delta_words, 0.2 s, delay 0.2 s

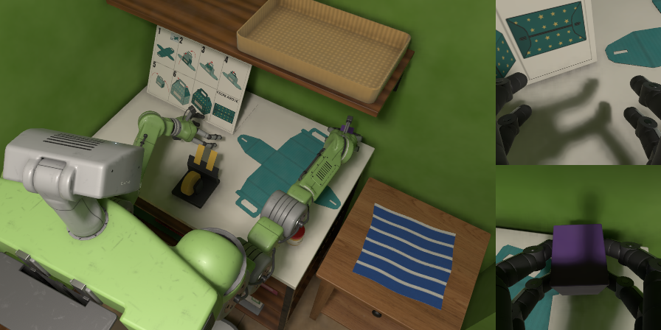R 335 1162 924, 29 66 70, 92 0 -38, 40, tips 18 -27 147, 18 28 146, -18 29 146, -18 -27 146. L -155 1175 968, 63 64 43, 56 0 -83, 100, tips 18 58 146, 18 -58 147, -18 -58 147, -18 58 147. Base. Camera 1232, -1 82 57, 100 1 0

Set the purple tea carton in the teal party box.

R left 98 up 9 near 28 ccw 29 close 15t500510497i500486496m500486497r500513497 L right 0t500500501i500500500m500500500r500500500 B500500500
